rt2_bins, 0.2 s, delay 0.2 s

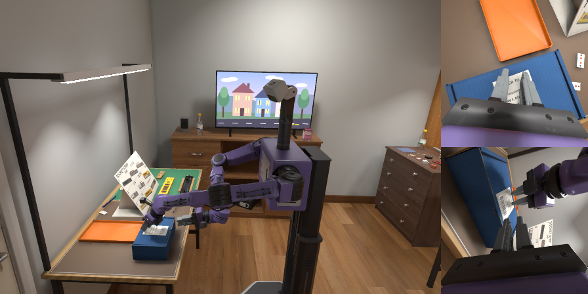R 545 67 905, 98 -2 -21, 21 -1 98, 12. L 711 74 878, 50 -28 -82, -50 -87 -1, 24. Base. Camera 380 1210 1687, -2 -95 -32, -100 2 2

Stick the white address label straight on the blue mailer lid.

0 126 95 136 128 129 128 120 114 128 134 128 128 128 188 128 128 128
